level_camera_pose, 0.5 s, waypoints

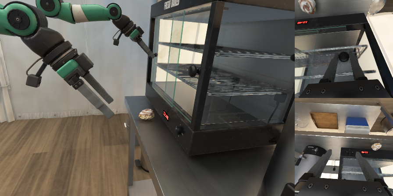R -89 176 404, 63 77 13, -20 0 98, 80. L 23 88 837, 69 69 20, -27 -1 96, 34. Camera 1237, 2 35 94, 100 -7 0
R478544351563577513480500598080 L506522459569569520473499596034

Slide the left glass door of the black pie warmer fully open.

L513522435570569518475500597022
